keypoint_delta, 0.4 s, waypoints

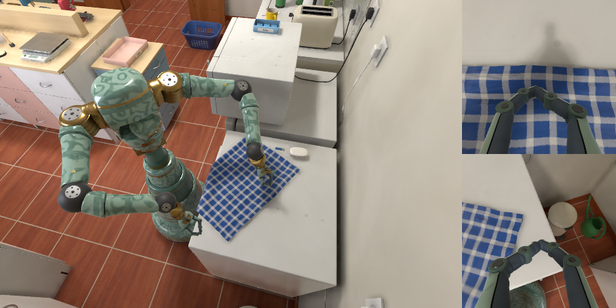R -136 828 232, 55 77 -32, -50 0 -86, 0, tips 0 -3 93, 0 3 97. L 131 881 438, 36 83 -41, -75 0 -67, 0, tips 0 1 92, 0 -3 97. Camera 1784, -3 83 56, 100 3 0

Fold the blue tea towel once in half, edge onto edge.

R464472495501501503502501502t500499500i500496499 L427519454510481478511481476t500503501i500504499
